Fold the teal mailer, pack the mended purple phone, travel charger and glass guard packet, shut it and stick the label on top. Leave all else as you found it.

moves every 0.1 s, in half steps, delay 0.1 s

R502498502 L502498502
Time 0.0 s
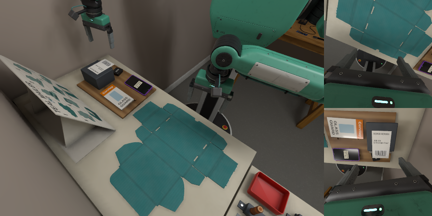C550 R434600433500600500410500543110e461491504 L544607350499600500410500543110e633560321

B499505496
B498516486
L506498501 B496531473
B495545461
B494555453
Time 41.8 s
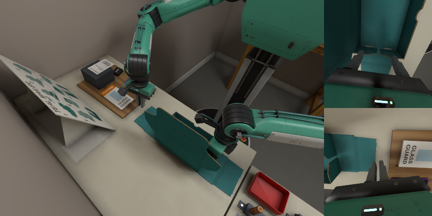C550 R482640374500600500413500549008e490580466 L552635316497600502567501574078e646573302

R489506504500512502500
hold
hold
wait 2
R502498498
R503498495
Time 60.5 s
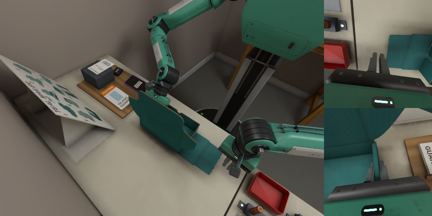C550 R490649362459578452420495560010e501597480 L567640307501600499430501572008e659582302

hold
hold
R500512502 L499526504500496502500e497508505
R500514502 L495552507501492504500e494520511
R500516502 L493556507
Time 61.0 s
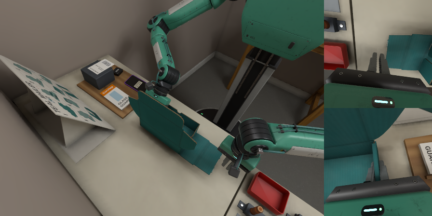C550 R490649362459578452420495560010e501597480 L566641307501600499430501571008e659582302

R500518502 L489538506
L482520514
L479506518
L483498516
L488496511
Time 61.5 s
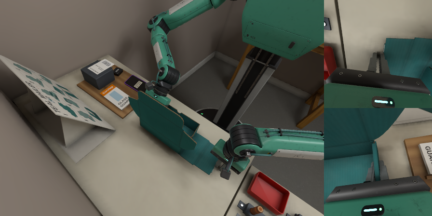C550 R490649362459578452420495560010e501597480 L563650310500600500428500569007e656586305

L490486510503500504500
R502518502499500504500 L492474510505502505500
L490464510508502511500
L486460513511502514500
L479458518514500518500
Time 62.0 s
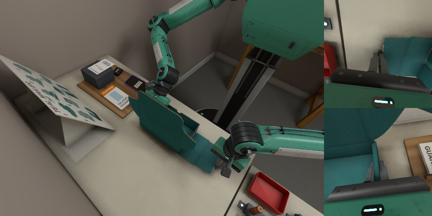C550 R490649362459578452420495560010e501597480 L562646310498600501428498569006e656585304

L474460524514500518500
L471462526516502519500
L476470521514502518500
L511492494500500500500
L544516467487500484500e512484487
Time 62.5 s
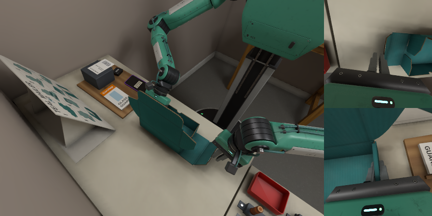C550 R490649362459578452420495560010e501598480 L557637314484598513430479568007e659586304

L548546464483500479500e503490493
L530564478486500482500
L497552505
L476526521500500498500
L477506519
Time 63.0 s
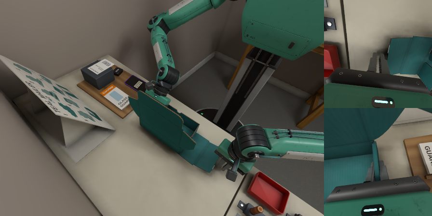C550 R490649362459578452420495560010e501598480 L564648309496600503428495569008e659586304

hold
L493500507500502502500
hold
L493496507503502504500
L488480513511500514500
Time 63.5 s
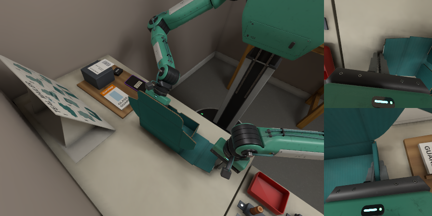C550 R490649362459578452420495560010e501598480 L562648310497600503428495569006e657586305

L483462516519500525500
L477450519518502531500
L474446522514502530500
L470448524510502529500
L465450529508502527505
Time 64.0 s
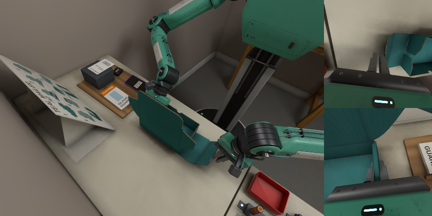C550 R490649362459578452420495560010e501598480 L557638314476596516432472568007e663588304

L462452532505502524500
L460458533500500522526e492500502
L459472531498502521500
L459484529498502521527
L457500527498502521500
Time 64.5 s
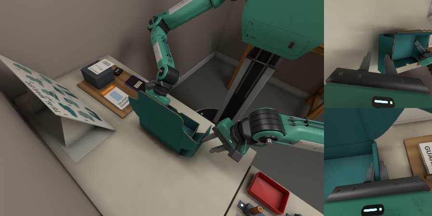C550 R490649362459578452420495560010e501598480 L547628322457588518440457568046e664588304

L453510530498504521500
L448522533496504521500
L447528539494504520487
L460532547487502517500
L477534548478498511491
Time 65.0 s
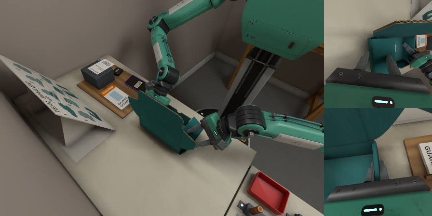C550 R490649362459578452420495560010e501598480 L534631331441579516451449571047e659595309

L492536530461490500500
L498538511449482490491
L500538498445476482500
L495534497453476481500
L495524495473484487500
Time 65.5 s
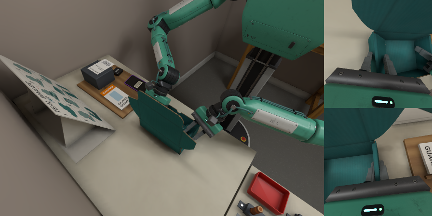C550 R490649362459578452420495560010e501598480 L532639335447580473437485576032e649601317

hold
hold
hold
hold
L499506496498500498500
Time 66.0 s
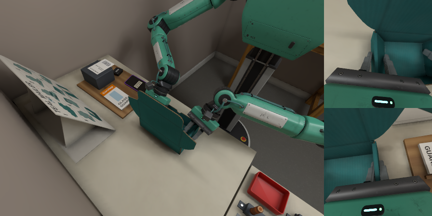C550 R490649362459578452420495560010e501598480 L532640335449580468435489575032e647601318

L494516481485492495500e477494507
L489524466472484491497e460494514
L488516462476482491500
L493502467486486491478
L499494476
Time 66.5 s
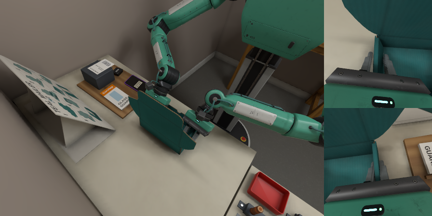C550 R490649362459578452420495560010e501598480 L529644330457577453428502570026e641601321

hold
hold
hold
L501498496
L501498496498500498497
L501500496
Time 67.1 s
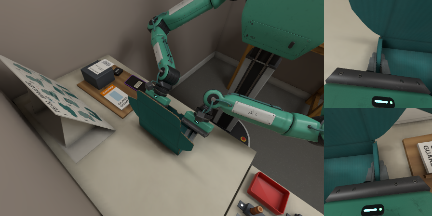C550 R490649362458578453421495562010e501598479 L529643328459577451427504568010e639600321

L501506496
L501514496
L503526495
L503536495
L503544495
L503542495
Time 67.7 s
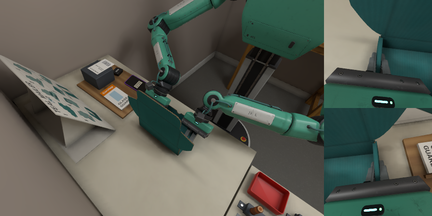C550 R490649362458578453421495562010e501598479 L529645328458576450427504568011e639601322

L504538497499500496505
L503532495498500498504
hold
hold
hold
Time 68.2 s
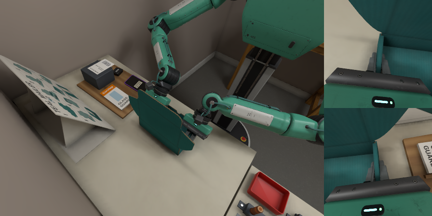C550 R490649362458578453421494561010e501598479 L529647328460578452426504568010e639602322

hold
R506506499498496502520 L501530496494500499510
R506496499
R504492499
R505488503 L501524494493500504510
R523460522 L501504494e502496498
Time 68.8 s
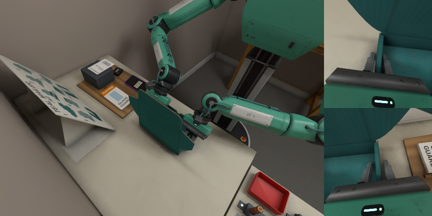C550 R490648362458578453421494560030e501598479 L529647328461579453427504568020e639601322

R538426547502498500517 L502482498e500490492
R529404572519488492500 L515454515e504490489
R508402588540472484519 L534428536496500503506e509490486
R480420592555454481500 L555412548502498500500e515486483
R460446586559438478509 L568412543511496494521e516486480
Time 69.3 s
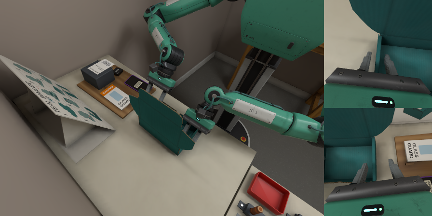C550 R495631376466585459415491552066e495585489 L532639331460577451427505568036e640599320

R452472577551424481500 L585422526527492482500e526486476
R452486575542414483504 L597434505540490474514e535488472
R455496572534410487500 L591448496540490476500e536490476
R457502570528410488504 L573462496533492479500
R457504568526408489500 L542478498520496488500
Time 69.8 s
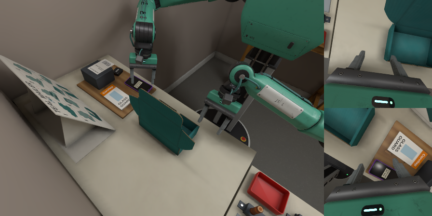C550 R483624396498599488401496484079e490568495 L552621336475591469423501564070e647596314

R459506568524410489500
R466504556519424492500
R476502542513444495500
R488500523507468496500
R498500509504488499503 L506498501
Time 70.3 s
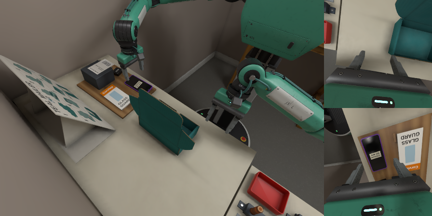C550 R473625411508599509435512425083e489564497 L557619336480595476422499563070e649596313

hold
R504498499
L502500500
hold
hold
hold
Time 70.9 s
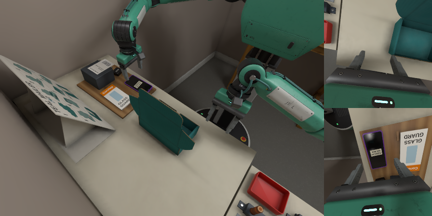C550 R472625412508599511439514422086e489564497 L558618336480595476422500563070e649596313

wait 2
L504498499
R504498501
hold
L504500499
hold
R504504501
R515530503
R524560505
R522576508 L502498502
R514574507
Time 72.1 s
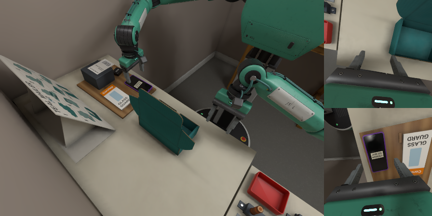C550 R475632413508599511439514422086e490566497 L558619336480595476422500563070e650596313

R507562507
R507546505
R505528505
R505516503
hold
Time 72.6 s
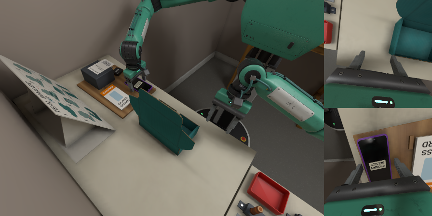C550 R477647415508599511440514422086e491571497 L558619336480595476422500563070e650596313

hold
hold
R504500499500500500492
hold
R504500501502500500492
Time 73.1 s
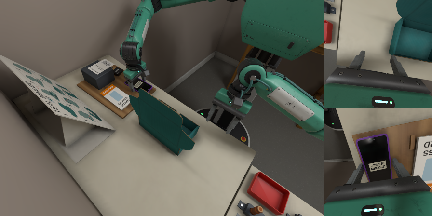C550 R477647415508599511439513422077e491571497 L558619336480595476422500563070e650596313

hold
R502498502500500500492
hold
hold
hold
hold
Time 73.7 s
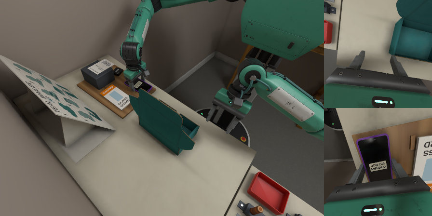C550 R477648415508599511439513422070e491571497 L558619336480595476422500563070e650596313

hold
R499452496496500503500
R498404488493500506500
R502374469486500511500
R514382448484502513500
R534420414489504508500e485502444
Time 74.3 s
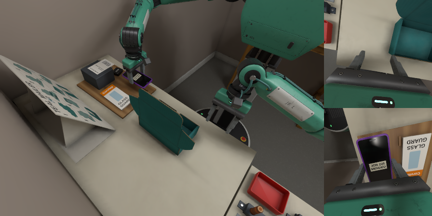C550 R476629410503600504439505421070e490566500 L558619336480595476422500563070e650596313

R552466385495504503500
R566496370498504502500
R572506371500506500500
R579510378
R587514385
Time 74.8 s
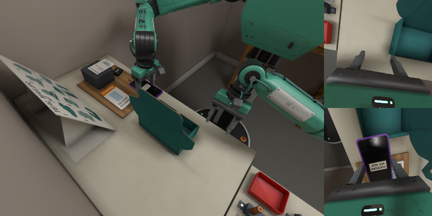C550 R493624377501600501435501424070e488575469 L558619336480595476422500563070e650596313

R590520390
R589522394
R578520411
R558514433e524512426
R534506465
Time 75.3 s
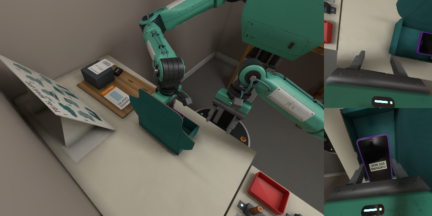C550 R511630354500600501435501424070e494582446 L558619336480595476422499563070e650596313

hold
hold
hold
hold
hold
R500530498495500505500
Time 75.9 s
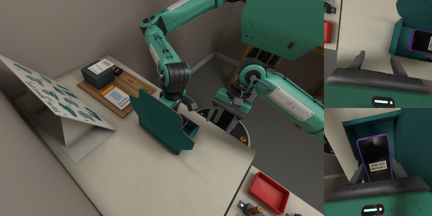C550 R514630351500600500435500424070e496582441 L558619336480595476422499563070e650596313

R500562498490502510500
R500580500
R500574500496500503500
R502558500
R502538500
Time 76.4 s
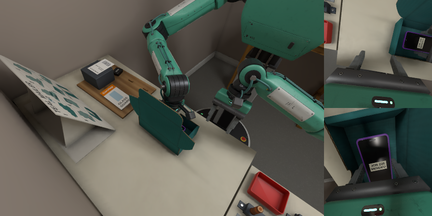C550 R513645350496600496435494424070e498588443 L558619336480595476422499563070e650596313

R502518502
R502508502500500500510
R502502502500500500509
hold
hold
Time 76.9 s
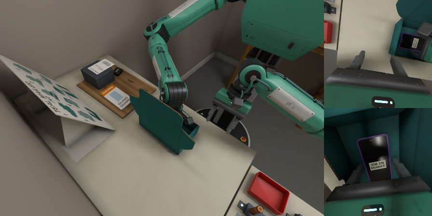C550 R513651350496600496435494424080e499590444 L558619336480595476422499563070e650596313

hold
hold
R502452502
R499406504498502500497
R487376517498510500500
R472382534502524500494
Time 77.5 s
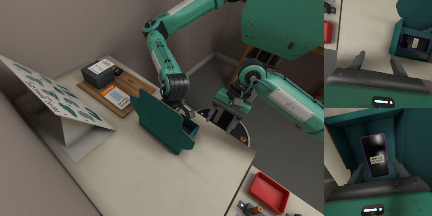C550 R513639351496600495434494425076e497587444 L558619336480595476422499563070e650596313

R444414564503548495500e469460549
R418452590505566493495
R403476607505572493500
R406484613503568495500
R414490617502556498500
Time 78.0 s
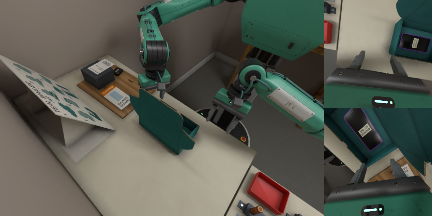C550 R494623371499600499406499465065e490579460 L558619336480595476422499563070e650596313

R420496620502542498500
R425502621502534498500
R425504621500532500500
R426504621500530502500
R425504623500530500500
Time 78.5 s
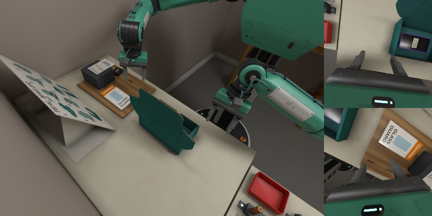C550 R473623402500600500400500501065e490572491 L558619336480595476422499563070e650596313

R426504621500530500500
R426504621500530500500e518440580
R427506623500528500500
R428504621500528500500
R441502600500524500500
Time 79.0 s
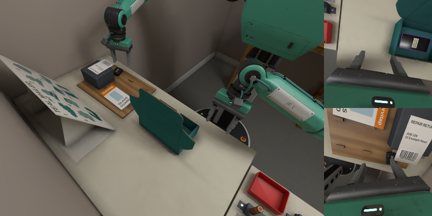C550 R453625434500600500404500527065e495557515 L558619336480595476422499563070e650596313

R456500574500520502500
R477500539
R495498513
R502498502502500500500
hold
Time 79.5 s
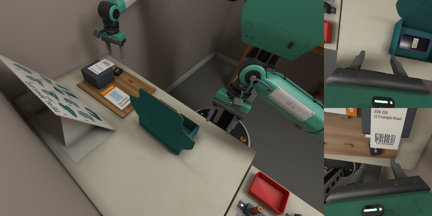C550 R445625448500600500407500538065e498550522 L558619336480595476422499563070e650596313

hold
R511530502500504500500
R515562505500506500500
R513580505
R506576499
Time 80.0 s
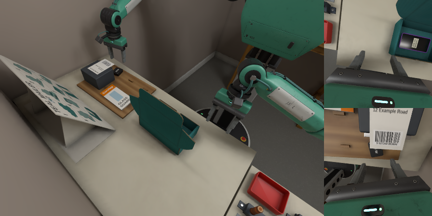C550 R447636449500600501409500540065e498553521 L558619336480595476422499563070e650596313

R496564480
R489550467
R492532473
R498518490
R502506502
